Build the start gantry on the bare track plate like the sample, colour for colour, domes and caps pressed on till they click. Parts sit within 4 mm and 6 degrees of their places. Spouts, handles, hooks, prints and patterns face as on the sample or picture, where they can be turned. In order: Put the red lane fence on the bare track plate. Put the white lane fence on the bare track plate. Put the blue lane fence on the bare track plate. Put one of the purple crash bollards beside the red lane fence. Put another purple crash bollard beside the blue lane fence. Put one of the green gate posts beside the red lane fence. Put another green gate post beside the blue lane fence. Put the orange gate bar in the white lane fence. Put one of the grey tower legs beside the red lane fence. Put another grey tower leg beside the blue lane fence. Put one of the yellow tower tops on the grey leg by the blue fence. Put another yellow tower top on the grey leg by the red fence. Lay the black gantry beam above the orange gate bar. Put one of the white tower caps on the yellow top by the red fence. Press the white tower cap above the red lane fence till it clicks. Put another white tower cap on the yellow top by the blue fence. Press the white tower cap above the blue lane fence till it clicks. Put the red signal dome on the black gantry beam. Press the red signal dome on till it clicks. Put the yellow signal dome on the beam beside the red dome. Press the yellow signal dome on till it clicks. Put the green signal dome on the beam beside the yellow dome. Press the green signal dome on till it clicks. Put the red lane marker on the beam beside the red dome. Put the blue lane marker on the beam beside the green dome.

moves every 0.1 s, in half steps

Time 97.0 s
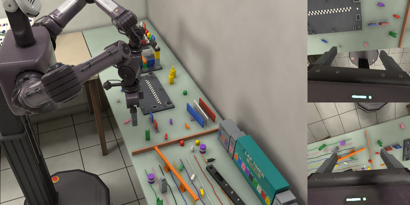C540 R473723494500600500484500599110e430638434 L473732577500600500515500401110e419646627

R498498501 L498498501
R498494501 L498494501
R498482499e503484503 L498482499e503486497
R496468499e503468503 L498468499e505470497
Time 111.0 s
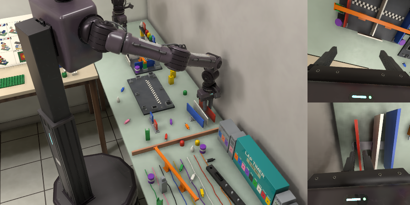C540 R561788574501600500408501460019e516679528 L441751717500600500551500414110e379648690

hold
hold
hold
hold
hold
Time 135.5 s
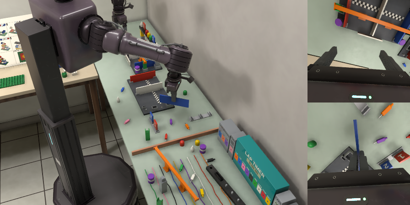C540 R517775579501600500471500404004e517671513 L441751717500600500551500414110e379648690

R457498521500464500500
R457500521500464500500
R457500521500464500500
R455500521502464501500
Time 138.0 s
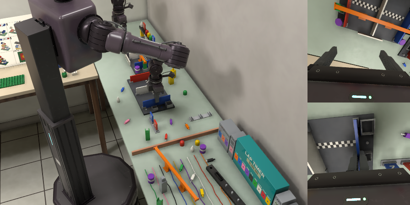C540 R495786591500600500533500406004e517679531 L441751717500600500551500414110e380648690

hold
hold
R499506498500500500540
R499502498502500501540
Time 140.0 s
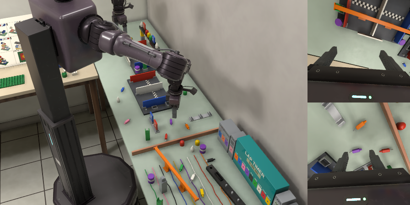C540 R520777553500600500479500402053e510665494 L441751717500600500551500414110e380648690

R555502413500536500500
R555502413500534500500
R555502413500534500500
R555504413500536500500
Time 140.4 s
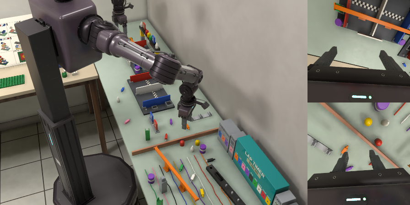C540 R533778533500600500453500412053e504662483 L441751717500600500551500414110e380648690

R554504415500536500500
R549504418498534499500
R544506429501530498500
R538510438501524498500
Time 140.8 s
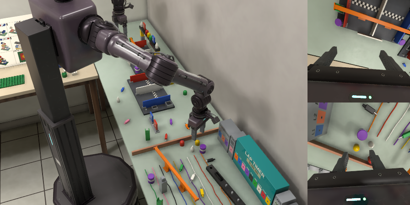C540 R544779516500600501433501426053e501660480 L441751716500600500551500414110e380648690

R529512448500520500500
R523516463500516500500
R512520478498510499500
R505520491
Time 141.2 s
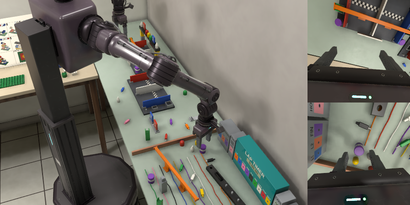C540 R549784509500600500425500433053e502662481 L441751716500600500551500414110e380648690

R499510498
hold
hold
R496508501
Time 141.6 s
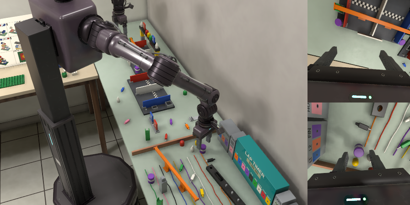C540 R549785509500600500425500433053e502662482 L441751716500600500551500414110e380648690

R497520503
R498526501
R498526501
R496522499
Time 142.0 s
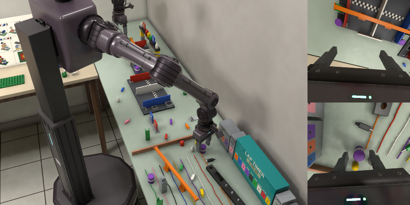C540 R549791509500600500426500433053e504665484 L441751717500600500551500414110e380648690

R496514501e512506516
R498506499
hold
R496498499
hold
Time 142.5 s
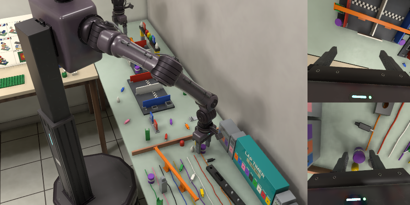C540 R549792509500600500426500433053e505665486 L441751716500600500551500414110e380648690

R498498499500500500464
hold
hold
hold
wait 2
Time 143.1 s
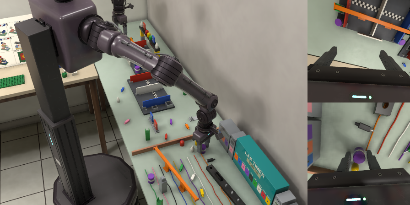C540 R549792509500600500426500433032e505665486 L441751717500600500551500414110e380648690

hold
hold
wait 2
R498484501
R496470501
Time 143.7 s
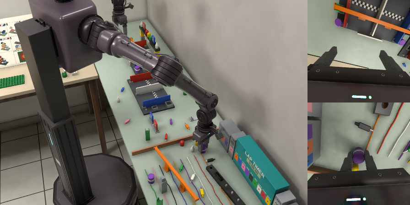C540 R549791509500600500426500433028e505665485 L441751716500600500551500414110e380648690

R492456506
R485448519500502500500
R470452540500504500500
R458462561500506500500
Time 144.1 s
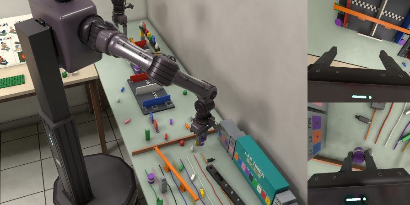C540 R545782514500600500425500434028e501661480 L441751716500600500551500414110e380648690

R450470577500506500500
R444478584500506500500
R441484586500506500500
R441486586500506500500
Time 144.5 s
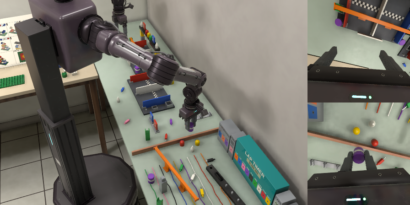C540 R534776532500600500421500438028e502661482 L441751717500600500551500414110e380648690

R441488586500508500500
R442490584499508502500
R441492586501506502500e534514551
R441492586500506500500
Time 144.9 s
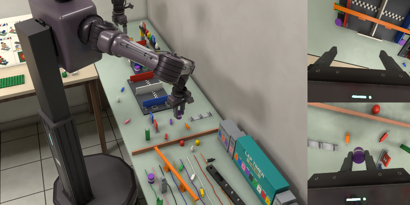C540 R521774551500600500418500443028e508664490 L441751717500600500551500414110e380648690

R443492586500506500500
R441494586500508500500
R441494586500508500500
R441494586500506500500
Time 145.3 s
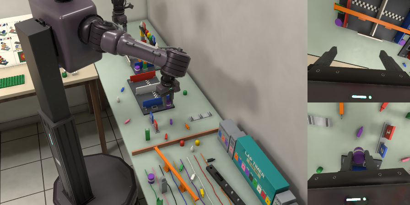C540 R508773571500600500415500447028e515669505 L441751717500600500551500414110e380648690

R443494586500506500500e521524591
R442496584500508500500e515522595
R444496584500508500500e508520598
R443496586502506501500
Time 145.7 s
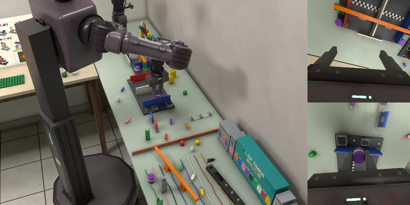C540 R495772590500600500412500452028e518675526 L441751717500600500551500414110e380648690

R443496586502506501500
R442496584500508500500e487508606
R442496584501508498500e480500611
R444496584501506498500e472492609
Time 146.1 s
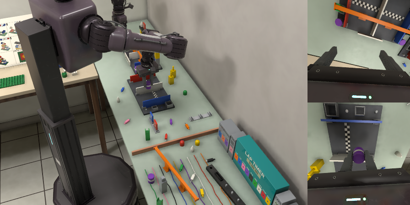C540 R483772610500600500410500457028e515677549 L441751717500600500551500414110e379648690

R442498584500506500500e465490604
R444498584502506501500e457498596
R444500584502508501500e449506588
R444500582502508501500
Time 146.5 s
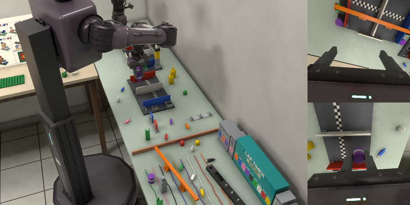C540 R470772629500600500408500462028e505676570 L441751717500600500551500414110e379648690

R445504580500506500500
R448508575500506500500
R456516563
R466526547502504501500
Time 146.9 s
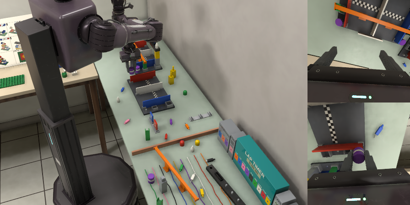C540 R459774647500600499406500466028e491679586 L441751717500600500551500414110e379648690

R483538522
R496542505
R501536498
R501526496
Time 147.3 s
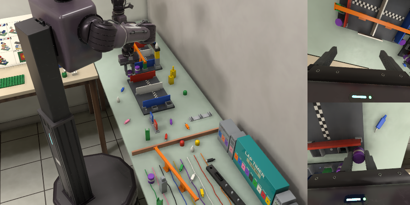C540 R456783650500600500406500467028e484684588 L441751717500600500551500414110e380648690

R499514496
hold
hold
hold
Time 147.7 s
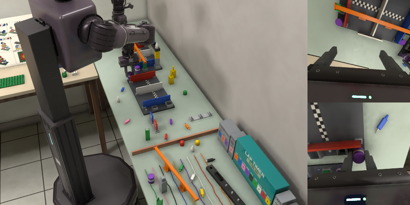C540 R456785650500600500406500467028e483685588 L441751717500600500551500414110e379648690

hold
hold
R501498496
R502498494
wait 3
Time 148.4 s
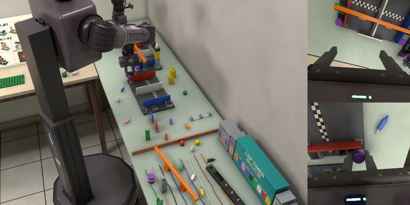C540 R457785650500600500406500467028e484685588 L441751717500600500551500414110e379648690

R501502496
R501506498
R499508498
R499510496
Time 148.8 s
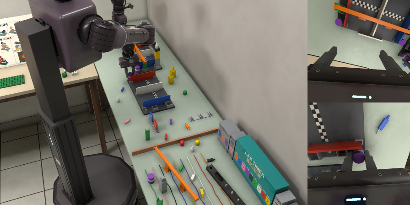C540 R457787650500600500406500467028e483685588 L441751717500600500551500414110e379648690

R501512496
R499514496
R499516496
R499514496
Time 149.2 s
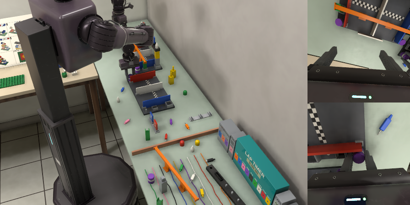C540 R457790650500600500406500467028e482687588 L441751717500600500551500414110e379648690

R499508496
hold
hold
R501502496500500500511
R501498496
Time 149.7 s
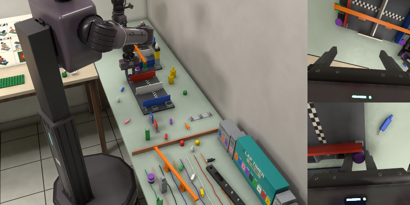C540 R457790650500600500406500467028e481687588 L441751717500600500551500414110e380648690

hold
R501496496
hold
R499494498
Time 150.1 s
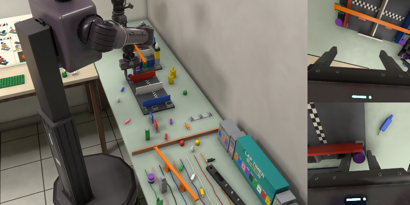C540 R457790650500600500406500467039e482687588 L441751717500600500551500414110e379648690

R499482498
R499466498
R502452494
R502444486
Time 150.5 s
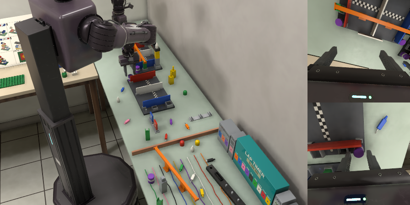C540 R457782649500600500406500467039e485684588 L441751717500600500551500414110e379648690

R508454455
R513470423
R516482403e565486443
R516488397e561476442
